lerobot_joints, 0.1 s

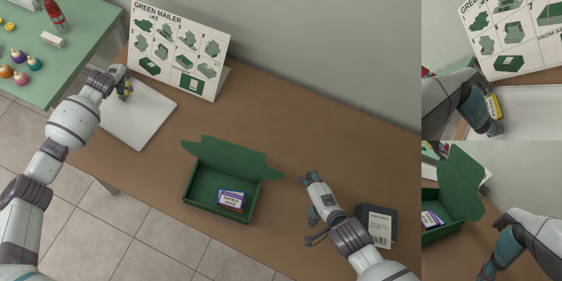R joints 55 75 -69 120 47 -35 32, 575 -295 178, 12 7 -99, 88 45 14, 119, tips 22 -14 152, 30 129 154, 6 130 155. L joints 40 38 -23 66 24 -53 31, 810 530 30, 5 1 -100, -92 -38 -5, 86, tips 21 -4 153, 30 -110 154, 5 -110 154. Torso joints 561. Base. Camera 221 -93 1260, 37 14 -92, 37 -93 0
{"right_j1.pos": 55.2, "right_j2.pos": 74.8, "right_j3.pos": -69.5, "right_j4.pos": 120.2, "right_j5.pos": 46.8, "right_j6.pos": -35.5, "right_j7.pos": 32.3, "right_grip.pos": 100, "right_thumb_x.pos": 21.6, "right_thumb_y.pos": -13.9, "right_thumb_z.pos": 151.8, "right_index_x.pos": 29.8, "right_index_y.pos": 129.5, "right_index_z.pos": 153.6, "right_middle_x.pos": 6.0, "right_middle_y.pos": 129.9, "right_middle_z.pos": 154.7, "left_j1.pos": 40.3, "left_j2.pos": 37.7, "left_j3.pos": -23.2, "left_j4.pos": 65.7, "left_j5.pos": 24.4, "left_j6.pos": -52.8, "left_j7.pos": 31.0, "left_grip.pos": 72, "left_thumb_x.pos": 21.1, "left_thumb_y.pos": -4.1, "left_thumb_z.pos": 153.1, "left_index_x.pos": 29.9, "left_index_y.pos": -110.2, "left_index_z.pos": 154.2, "left_middle_x.pos": 5.4, "left_middle_y.pos": -109.9, "left_middle_z.pos": 153.9, "t1.pos": 561.1, "forward.pos": 0.0, "left.pos": 0.0, "turn_left.pos": 0.0}

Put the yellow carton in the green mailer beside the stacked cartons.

{"right_j1.pos": 55.1, "right_j2.pos": 74.7, "right_j3.pos": -69.5, "right_j4.pos": 120.2, "right_j5.pos": 46.8, "right_j6.pos": -35.5, "right_j7.pos": 32.3, "right_grip.pos": 100, "right_thumb_x.pos": 21.0, "right_thumb_y.pos": -13.9, "right_thumb_z.pos": 151.9, "right_index_x.pos": 29.9, "right_index_y.pos": 129.5, "right_index_z.pos": 153.7, "right_middle_x.pos": 6.2, "right_middle_y.pos": 130.1, "right_middle_z.pos": 154.1, "left_j1.pos": 41.4, "left_j2.pos": 37.3, "left_j3.pos": -23.5, "left_j4.pos": 63.8, "left_j5.pos": 26.0, "left_j6.pos": -53.7, "left_j7.pos": 29.5, "left_grip.pos": 72, "left_thumb_x.pos": 21.2, "left_thumb_y.pos": -5.1, "left_thumb_z.pos": 153.1, "left_index_x.pos": 29.8, "left_index_y.pos": -111.3, "left_index_z.pos": 154.1, "left_middle_x.pos": 5.5, "left_middle_y.pos": -111.0, "left_middle_z.pos": 153.9, "t1.pos": 561.1, "forward.pos": 0.0, "left.pos": 0.0, "turn_left.pos": 0.0}
